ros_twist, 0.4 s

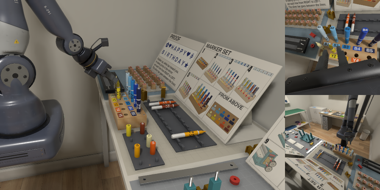R 370 154 152, 64 31 -70, 42 -91 -1, 26. Base. Camera 247 -653 441, 27 87 -41, 96 -29 2

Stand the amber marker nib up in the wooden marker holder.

twist: {linear: {x: 0.089, y: -0.068, z: 0.086}, angular: {x: -0.18, y: 0.49, z: -0.22}}
gripper: {position: 0.026}
cmd_vel: {linear: {x: 0.000, y: 0.000}, angular: {z: 0.000}}
